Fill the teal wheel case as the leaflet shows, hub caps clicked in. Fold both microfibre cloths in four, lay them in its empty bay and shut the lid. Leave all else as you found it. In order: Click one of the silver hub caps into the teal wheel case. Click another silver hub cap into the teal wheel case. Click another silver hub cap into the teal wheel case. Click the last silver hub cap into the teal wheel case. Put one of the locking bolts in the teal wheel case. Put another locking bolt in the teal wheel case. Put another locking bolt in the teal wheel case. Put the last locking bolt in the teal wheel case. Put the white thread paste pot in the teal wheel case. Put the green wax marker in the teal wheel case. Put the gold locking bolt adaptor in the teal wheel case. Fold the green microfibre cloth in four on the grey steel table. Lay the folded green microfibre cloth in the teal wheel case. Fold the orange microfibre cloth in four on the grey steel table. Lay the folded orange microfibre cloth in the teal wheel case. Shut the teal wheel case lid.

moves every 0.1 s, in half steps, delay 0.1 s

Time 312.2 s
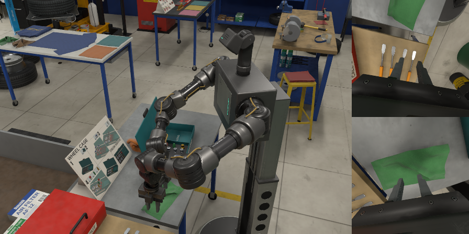C533 R479813563500600500551500586036e484722618 L471789509500600499595500468034e510696470

R501520498
R501532498
R500538500
R498542499
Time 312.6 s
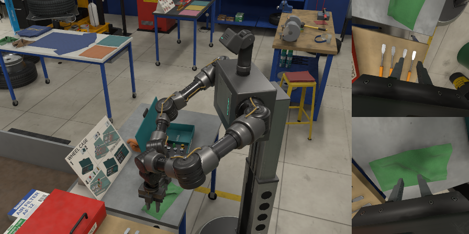C533 R479817562500600500551500586036e486724617 L471789509500600499595500468034e510696470

R501542498 L502500501
R501532498
R500522500
L500500500
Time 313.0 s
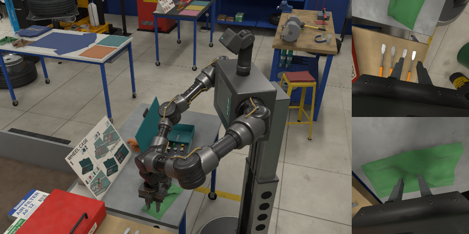C533 R479825562500600500551500586036e490728614 L471789509500600499595500468034e510696470

hold
R500500500
hold
hold
hold
